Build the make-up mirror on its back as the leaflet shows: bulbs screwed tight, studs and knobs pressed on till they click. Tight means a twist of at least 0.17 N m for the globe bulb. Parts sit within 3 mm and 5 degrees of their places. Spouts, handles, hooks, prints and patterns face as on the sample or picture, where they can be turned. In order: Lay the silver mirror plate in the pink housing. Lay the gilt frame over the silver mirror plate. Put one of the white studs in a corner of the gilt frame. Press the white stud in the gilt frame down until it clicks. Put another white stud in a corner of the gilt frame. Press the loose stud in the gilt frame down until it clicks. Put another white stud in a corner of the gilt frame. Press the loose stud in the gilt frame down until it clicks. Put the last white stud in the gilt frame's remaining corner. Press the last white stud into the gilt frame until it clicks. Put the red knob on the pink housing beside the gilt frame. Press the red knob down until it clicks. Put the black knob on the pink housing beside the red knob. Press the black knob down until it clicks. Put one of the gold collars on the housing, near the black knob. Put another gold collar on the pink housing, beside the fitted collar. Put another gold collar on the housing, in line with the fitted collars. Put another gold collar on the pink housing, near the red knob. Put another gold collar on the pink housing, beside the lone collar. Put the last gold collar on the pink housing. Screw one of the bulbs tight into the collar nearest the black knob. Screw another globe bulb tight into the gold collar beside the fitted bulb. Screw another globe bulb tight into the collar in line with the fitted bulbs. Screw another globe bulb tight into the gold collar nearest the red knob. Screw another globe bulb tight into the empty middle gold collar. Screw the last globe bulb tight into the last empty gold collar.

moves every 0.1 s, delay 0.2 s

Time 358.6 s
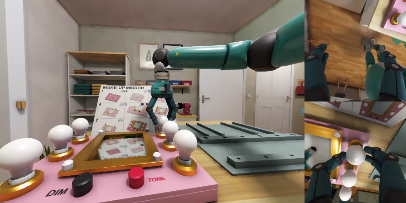C501 R507518350500600500595500532040t500471645i512528646m488528646e576467322 L410488254500600499594500535126t500575645i512426647m488426647e377434188 E480502

R500500500500554499500
R500500499500555500500
R500501499500555500500
R499501500500554499500e498495500
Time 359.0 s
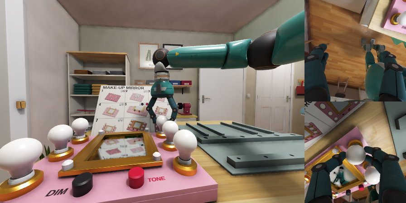C501 R508518350500600500588500453040t500471645i512528646m488528646e576467322 L410488254500600499594500535126t500575645i512426647m488426647e377434188 E480502

R499500500500554499500
R500500499500555500500
R500501499500555500500
R499501499500554500500
